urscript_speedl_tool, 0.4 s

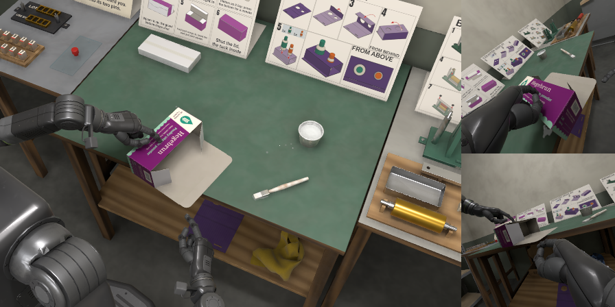R -125 1222 605, -67 39 64, 51 -39 77, 0, tips 32 78 95, 29 110 122, 5 40 64, -10 38 59, -22 37 54. L -243 1091 818, 19 98 -2, -89 16 -42, 0, tips 33 -78 94, 29 -110 121, 5 -40 64, -10 -38 58, -22 -37 55. Base. Camera 1976, 1 81 59, 100 -1 0

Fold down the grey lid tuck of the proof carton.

speedl(in_tool([0.014, 0.060, 0.037, 0.00, 0.00, 0.00]), a=5) # right
rq_move(255) # right
set_thumb([0.000, 0.000, 0.000]) # right
set_index([0.000, 0.000, 0.000]) # right
set_middle([0.000, 0.000, 0.000]) # right
set_ring([0.000, 0.000, 0.000]) # right
set_little([0.000, 0.000, 0.000]) # right
speedl(in_tool([-0.001, 0.000, 0.000, 0.00, 0.00, 0.00]), a=5) # left
rq_move(255) # left
set_thumb([0.000, 0.000, 0.000]) # left
set_index([0.000, 0.000, 0.000]) # left
set_middle([0.000, 0.000, 0.000]) # left
set_ring([0.000, 0.000, 0.000]) # left
set_little([0.000, 0.000, 0.000]) # left
set_base([0.000, 0.000, 0.000])
